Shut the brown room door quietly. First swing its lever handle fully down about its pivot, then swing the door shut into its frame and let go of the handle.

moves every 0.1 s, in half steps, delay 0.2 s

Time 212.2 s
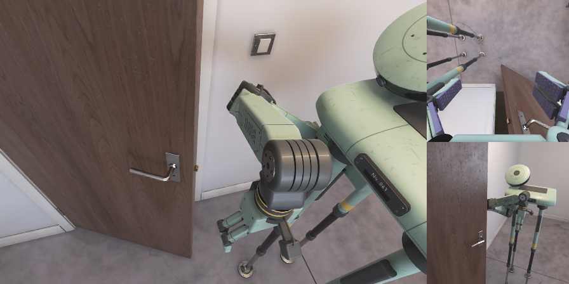C550 R532624295500600500404500472120e533605375

hold
R504500499500502497500
R512502496500504493497
R523502491500506483500
R535502487500510473497
R542502487501512467500
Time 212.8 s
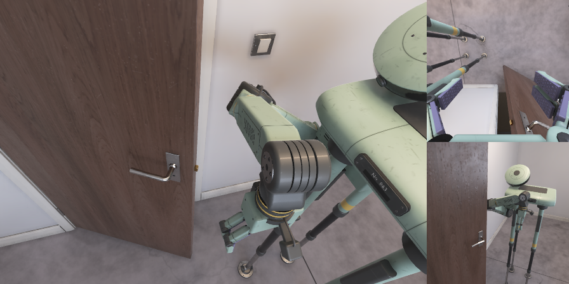C550 R536624293509600500404509475116e533606374

R545502487501512464500
R545498487501510464500
R546494489503510463495
R543492491505508462500
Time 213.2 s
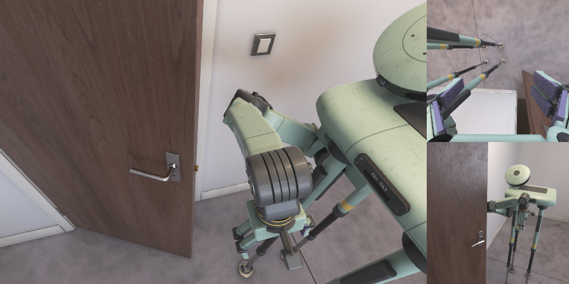C550 R545624291535594499407534484114e531610370

R541490492505506462495
R541488495506504464500
R540486498507502463496
R536482501507500463500
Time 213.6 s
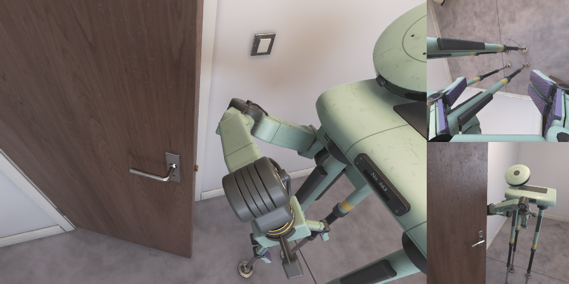C550 R554622289557582500418556489107e528615368

R532480504509498464496
R531476505509496464500
R527474507510496463496
R524472512511494465500
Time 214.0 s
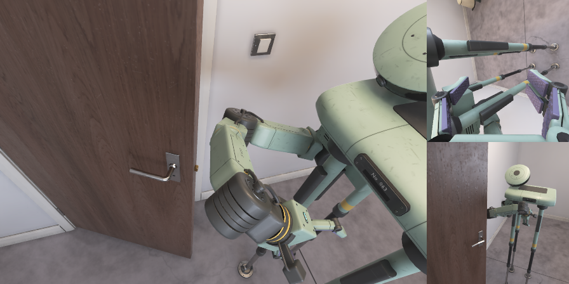C550 R562617290579561507440580493099e526622365

R521472515511490465496
R516470515511488465500
R511468519513486466496
R506466523513484466500
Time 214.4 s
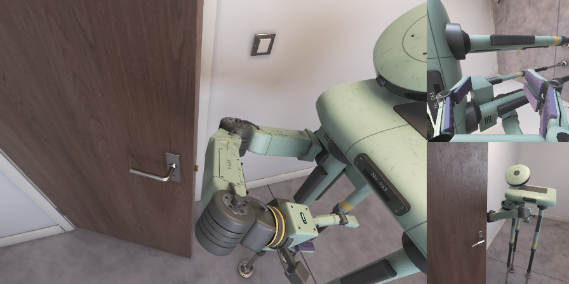C550 R566611293590540516460592497093e525629362

R504466522511484467496
R498466524512482469500
R493466527512482469496
R489466530512480469500
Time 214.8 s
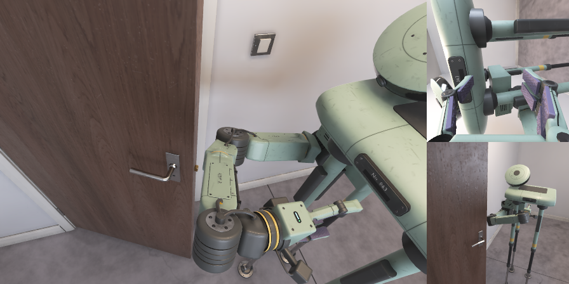C550 R567604298594515530484599502086e524635359

R487470529513478471495
R482470530513476471500
R476472532512476472495e499548486
R470474534511476475500e502566479
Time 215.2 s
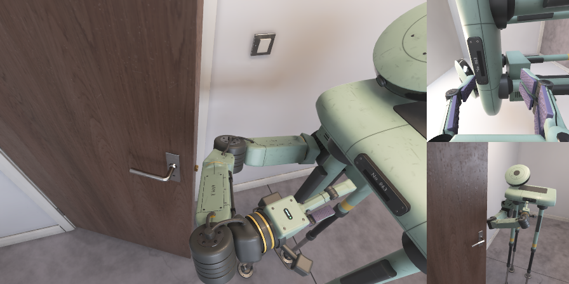C550 R564596305589491545505599511078e523642357

R465478533511476475495e505574476
R459482532510474473500e511578470
R455486533511472475495e513574471
R447492533510470476500e519576469
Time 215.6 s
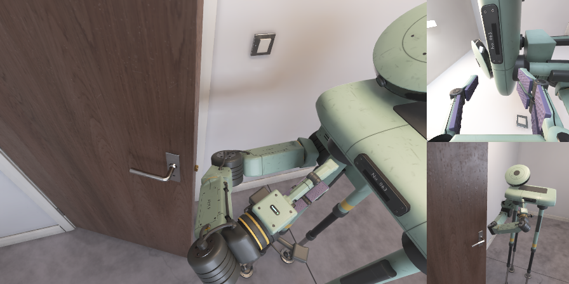C550 R556591312576470558521595521070e524657352

R441498535506468478500e524574468
R435506532505468479500e528570467
R426514531504466482500e531566468
R419524529501464484500e536564464
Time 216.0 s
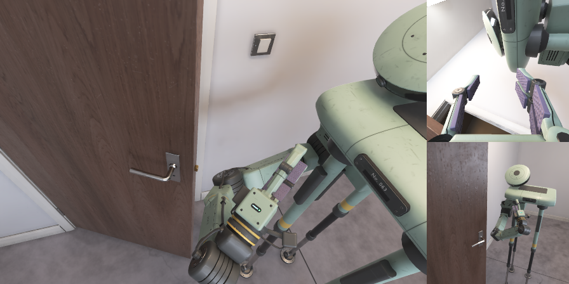C550 R543591320554456571530590533067e529672345

R414534528498464487500e541560458
R410544523495464489500e546552454
R411554517490464493500e548542453
R412562512488466497500e548532450
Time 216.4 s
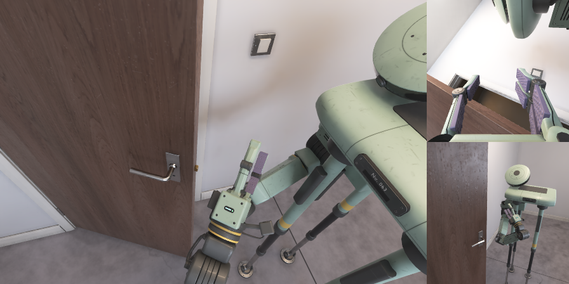C550 R524598326529452583529587540067e538685337

R411568510484466499500e547524449
R415572505481468501500e546516452
R418576503480470502500e542508455
R420578499477470506500e527500468
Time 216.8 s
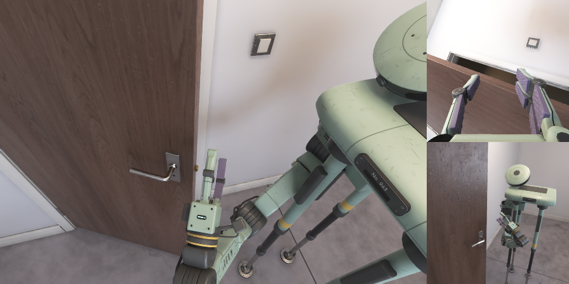C550 R503615328505463593519592535067e547691327

R423582496476470508500e506496488
R426580494476472508500e498494497
R428580493473474507500
R434580491471476508500e498492497
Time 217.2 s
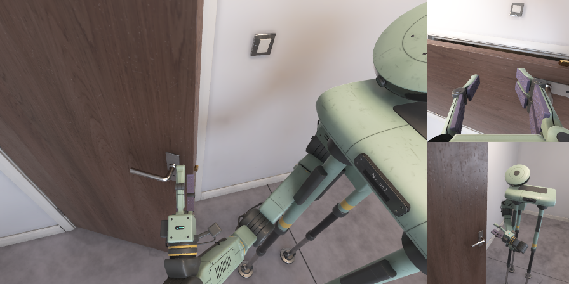C550 R486633328486479597507597522067e550691323

R436578490473478510500e497494500
R447564491477482509500e502496496
R465544493483486507500e503500498
R484522495490492503500
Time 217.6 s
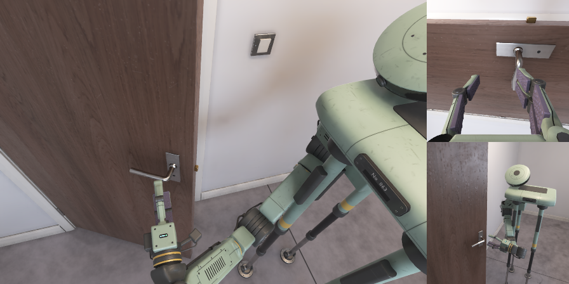C550 R474648326473495596499600504067e550690322

R493508500496496501500
hold
R500498500
R502498499500500500490
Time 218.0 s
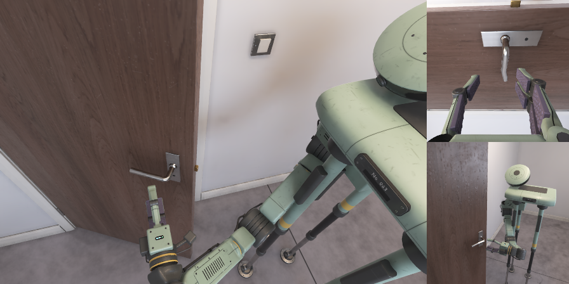C550 R472650326471498596497600501067e550690323

R492502506500500497500
R480506517498500494479
R464510539496498488500e497498500
R449516559495498479484e498498501
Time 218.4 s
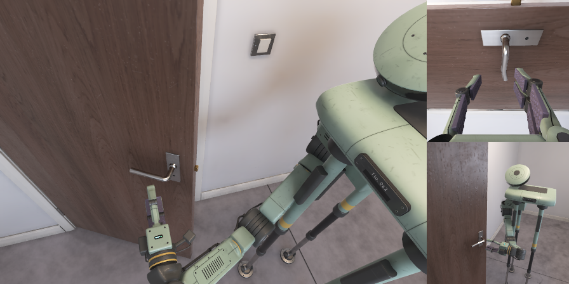C550 R470651327471499596499600501052e550689323

R446518576495498479500
R454514583495498486493
R469508569498498494500
R482504547
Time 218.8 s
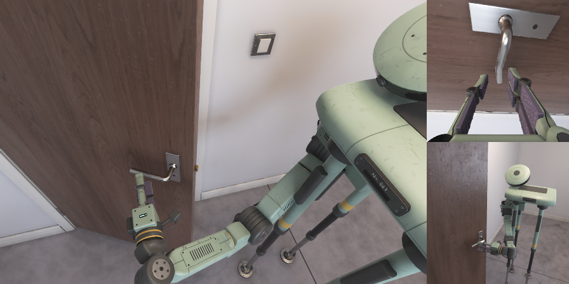C550 R459654345470507595513599497034e547690326

R490502527
hold
hold
R502500499500500500466
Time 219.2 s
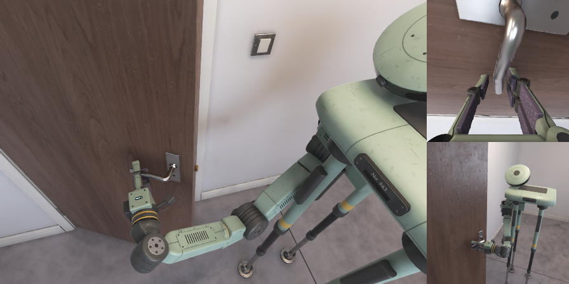C550 R457655350470507595513599497034e546692329

hold
hold
hold
hold
hold
